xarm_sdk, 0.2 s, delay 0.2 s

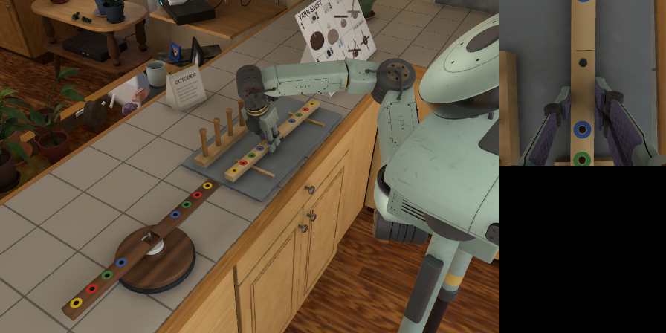R 695 -108 38, 3 -32 -95, -100 -8 0, 29. Base. Camera -13 738 869, 52 -56 -64, -75 -66 -3
arm.set_servo_cartesian([694.6, -108.1, 38.1, -179.9, -18.8, -85.3])
arm.set_gripper_position(207)
base.move(0.0, 0.0, 0.0)

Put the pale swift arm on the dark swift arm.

arm.set_servo_cartesian([691.5, -95.3, 81.2, -179.9, -18.6, -82.7])
arm.set_gripper_position(0)
